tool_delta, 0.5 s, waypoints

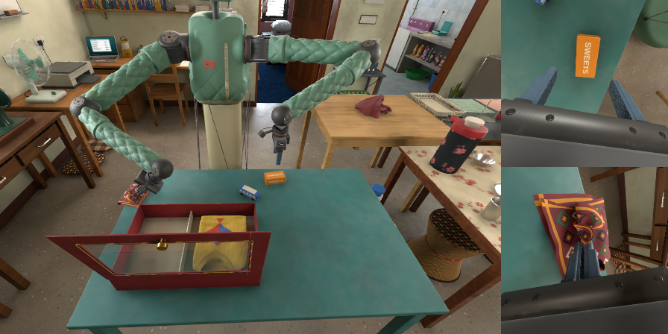R -494 795 774, -68 73 4, -73 -68 4, 2. L 143 653 887, 0 100 0, -5 0 100, 80. Base. Camera 813, 2 63 78, 100 -3 0

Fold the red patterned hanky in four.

R499488492501500500498 L500500500500500499500 B500500500
